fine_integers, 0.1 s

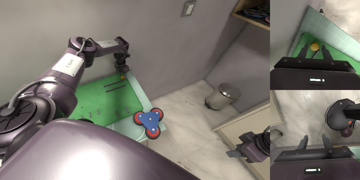R 371 -289 974, 0 1 -100, -82 57 0, 50. L 590 425 833, 0 0 -100, -17 -99 0, 48. Base. Head 30 54. Camera 120 37 1471, 50 29 -81, 50 -87 0
37123,-28940,97382,-14519,27825,93,5017,58964,42484,83311,31264,-2701,-25,4833,0,0,0,5248,9428

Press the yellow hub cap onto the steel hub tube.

37112,-28942,97382,-14521,27824,106,5017,58947,42542,82058,31277,-2694,10,4833,-7,-13,5,5231,9418
